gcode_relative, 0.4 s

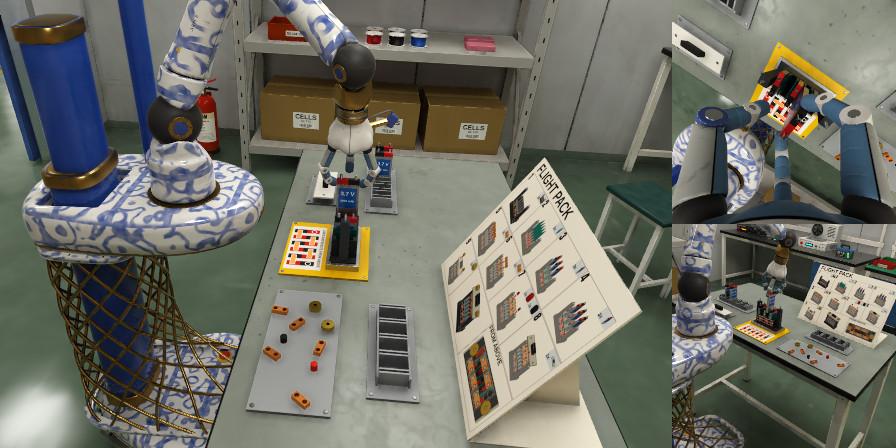R 431 -55 182, 1 26 -97, -1 -97 -26, 44, tips 0 -26 144, 29 13 146, -29 13 146. Base. Camera 439 -1007 658, -3 85 -53, 100 6 4

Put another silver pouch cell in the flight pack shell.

G91 G1 X0.5 Y-3.8 Z-13.4 A0.1 B0.7 C0.0 S29.4
